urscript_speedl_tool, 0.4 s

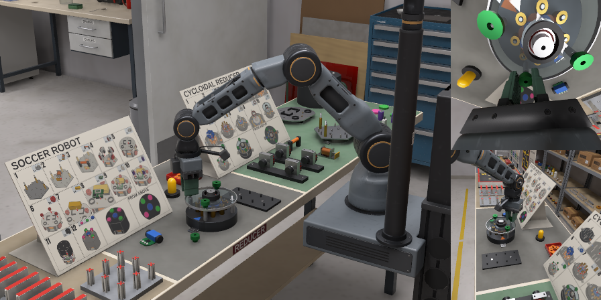R -111 808 1734, 1 100 0, 29 0 -96, 23. Base. Camera 899, -1 37 93, 100 2 0

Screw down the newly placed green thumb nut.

speedl(in_tool([0.000, -0.001, 0.001, -0.01, 0.00, 0.08]), a=5)
rq_move(153)
set_base([0.000, 0.000, 0.000])
